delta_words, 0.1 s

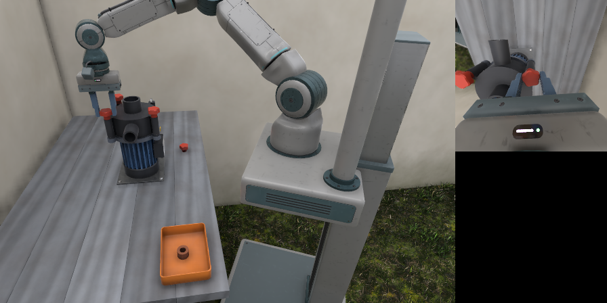R -365 379 837, 0 100 0, -98 0 -21, 36. Base. Camera 1401, 1 52 85, 100 -2 0

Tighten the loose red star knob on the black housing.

R left 1 down 1 near 3 cw 32 close 9 B500500500
